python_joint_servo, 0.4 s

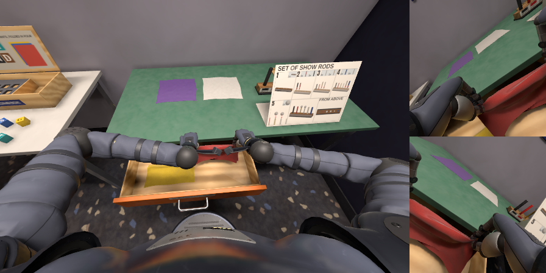R joints 45 55 -80 127 6 -69 83, 472 -175 823, 20 4 -98, 98 2 20, 0, tips 15 39 125, 24 51 126, 4 50 126, -13 47 121, -28 49 110. L joints 67 25 -104 118 12 -90 105, 466 25 823, 20 -3 -98, -98 -3 -20, 0, tips 15 -37 125, 20 -51 126, 4 -50 127, -12 -47 122, -28 -49 110. Torso joints 680. Base. Head -3 54. Camera 123 -4 1381, 58 -3 -81, -5 -100 0
right.servo_j([0.789, 0.964, -1.389, 2.215, 0.105, -1.212, 1.440])
right.gripper.move(0.000)
right.move_thumb(0.015, 0.039, 0.125)
right.move_index(0.024, 0.051, 0.126)
right.move_middle(0.004, 0.050, 0.126)
right.move_ring(-0.013, 0.047, 0.121)
right.move_little(-0.028, 0.049, 0.110)
left.servo_j([1.167, 0.433, -1.811, 2.060, 0.210, -1.564, 1.836])
left.gripper.move(0.000)
left.move_thumb(0.015, -0.037, 0.125)
left.move_index(0.020, -0.051, 0.126)
left.move_middle(0.004, -0.050, 0.127)
left.move_ring(-0.012, -0.047, 0.122)
left.move_little(-0.028, -0.049, 0.110)
torso.move(0.680)
base.move(0.000, 0.000, 0.000)
head.move(-0.053, 0.947)

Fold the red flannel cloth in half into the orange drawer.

right.servo_j([0.788, 0.988, -1.399, 2.265, 0.146, -1.247, 1.437])
right.move_thumb(0.017, 0.063, 0.115)
right.move_index(0.020, 0.036, 0.120)
right.move_middle(0.005, 0.043, 0.122)
right.move_ring(-0.013, 0.048, 0.121)
left.servo_j([1.156, 0.429, -1.804, 2.102, 0.252, -1.601, 1.842])
left.move_thumb(0.018, -0.063, 0.115)
left.move_index(0.020, -0.039, 0.121)
left.move_middle(0.005, -0.041, 0.122)
